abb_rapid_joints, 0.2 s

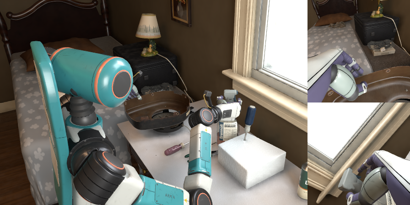R joints 54 1 -47 91 -15 -53 136, 697 145 940, 58 81 -8, 80 -58 -12, 33, tips 15 11 122, 15 82 123, 6 36 87, -9 31 78, -18 32 71. L joints 35 105 -46 123 -141 69 -30, 444 561 842, 54 4 -84, 8 -100 0, 20, tips 15 -30 121, 21 -65 123, 4 -66 122, -12 -64 120, -28 -66 108. Torso joints 257. Camera -25 -808 1556, 33 82 -46, 91 -41 -7
T_ROB_R: MoveAbsJ [54.0,1.1,-46.8,91.4,-14.9,-52.7,136.1], vmax, fine, tool0;
T_ROB_R: g_MoveTo 33.3;
T_ROB_R: Set_thumb [15.1,10.7,122.2];
T_ROB_R: Set_index [15.3,81.6,122.8];
T_ROB_R: Set_middle [6.5,36.4,87.3];
T_ROB_R: Set_ring [-8.6,31.2,78.5];
T_ROB_R: Set_little [-18.4,32.1,70.7];
T_ROB_L: MoveAbsJ [35.2,105.3,-46.4,122.7,-140.5,68.5,-29.6], vmax, fine, tool0;
T_ROB_L: g_MoveTo 20.3;
T_ROB_L: Set_thumb [15.5,-29.9,121.0];
T_ROB_L: Set_index [21.2,-64.9,122.7];
T_ROB_L: Set_middle [4.1,-65.5,122.4];
T_ROB_L: Set_ring [-12.4,-64.1,119.7];
T_ROB_L: Set_little [-27.8,-66.3,107.7];
Set_torso [256.8];

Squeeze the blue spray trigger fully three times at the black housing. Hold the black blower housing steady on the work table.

T_ROB_R: MoveAbsJ [54.6,-0.2,-46.8,88.8,-15.1,-51.5,136.2], vmax, fine, tool0;
T_ROB_R: g_MoveTo 29.1;
T_ROB_R: Set_thumb [15.2,13.5,122.2];
T_ROB_R: Set_index [15.3,78.1,122.8];
T_ROB_R: Set_middle [6.5,35.6,86.8];
T_ROB_R: Set_ring [-8.6,31.1,78.3];
T_ROB_R: Set_little [-17.8,32.3,70.9];
T_ROB_L: MoveAbsJ [34.3,103.3,-46.9,121.6,-142.7,68.6,-28.7], vmax, fine, tool0;
T_ROB_L: g_MoveTo 17.3;
T_ROB_L: Set_thumb [15.2,-31.3,121.4];
T_ROB_L: Set_index [21.2,-63.4,122.8];
T_ROB_L: Set_middle [4.1,-64.4,122.6];
T_ROB_L: Set_ring [-12.4,-62.4,119.7];
T_ROB_L: Set_little [-27.8,-64.1,107.7];
